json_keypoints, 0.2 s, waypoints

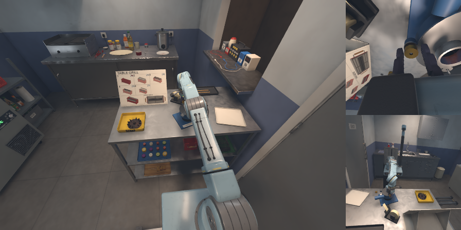R 793 25 982, 5 0 -100, -83 -56 -4, 34. Base. Head -6 44. Camera 22 177 1582, 71 -7 -70, -10 -100 0
{"arm": {"points": [786.3, 24.5, 1101.8, 815.1, 39.9, 983.2, 770.1, 9.8, 980.7]}, "base": [0.0, 0.0, 0.000], "head": [-0.098, 0.772]}

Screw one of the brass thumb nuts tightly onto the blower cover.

{"arm": {"points": [783.5, 30.8, 1101.9, 801.4, 53.6, 982.3, 773.3, 7.3, 981.6]}}
